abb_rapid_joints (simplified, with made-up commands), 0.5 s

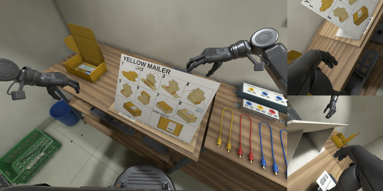R joints 62 51 -43 81 114 -78 -67, 516 -240 1036, 17 28 -94, 5 95 29, 89, tips 15 -6 124, 24 98 126, 6 98 125, -10 40 66, -21 39 59. L joints 107 84 -113 107 108 -49 -42, 419 368 969, 9 6 -99, -58 82 0, 66, tips 15 -6 124, 24 -87 125, 7 -87 126, -10 -40 66, -22 -39 59. Torso joints 318. Base. Head 2 50. Camera 79 3 1403, 62 2 -79, 3 -100 0
T_ROB_R: MoveAbsJ [61.8,51.3,-43.3,80.8,113.8,-78.0,-67.3], v10, fine, tool0;
T_ROB_R: g_MoveTo 89.0;
T_ROB_R: Set_thumb [14.9,-5.6,124.3];
T_ROB_R: Set_index [24.0,98.4,125.6];
T_ROB_R: Set_middle [6.3,98.4,125.4];
T_ROB_R: Set_ring [-10.0,40.1,66.2];
T_ROB_R: Set_little [-21.4,39.0,59.2];
T_ROB_L: MoveAbsJ [107.1,84.2,-113.1,107.3,108.3,-48.8,-42.2], v10, fine, tool0;
T_ROB_L: g_MoveTo 66.2;
T_ROB_L: Set_thumb [15.5,-5.8,124.4];
T_ROB_L: Set_index [23.7,-86.8,125.2];
T_ROB_L: Set_middle [6.6,-87.3,125.6];
T_ROB_L: Set_ring [-9.9,-39.9,66.1];
T_ROB_L: Set_little [-21.6,-39.4,59.2];
Set_torso [318.1];
Set_base [0.0,0.0,0.0];
Set_head [1.7,50.5];

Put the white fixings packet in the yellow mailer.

T_ROB_R: MoveAbsJ [64.1,44.2,-49.4,66.9,109.7,-90.9,-93.3], v150, fine, tool0;
T_ROB_R: g_MoveTo 88.7;
T_ROB_R: Set_thumb [15.0,-5.7,123.9];
T_ROB_R: Set_middle [6.2,98.6,125.3];
T_ROB_R: Set_ring [-10.1,40.8,66.1];
T_ROB_R: Set_little [-20.7,39.4,58.9];
T_ROB_L: MoveAbsJ [107.0,84.2,-113.1,107.2,108.3,-48.8,-42.2], v10, fine, tool0;
T_ROB_L: g_MoveTo 66.3;
T_ROB_L: Set_thumb [15.5,-5.7,124.4];
T_ROB_L: Set_index [23.7,-86.6,125.2];
T_ROB_L: Set_middle [6.6,-86.6,125.6];
T_ROB_L: Set_little [-20.9,-39.4,58.6];
Set_base [0.1,-0.1,0.0];
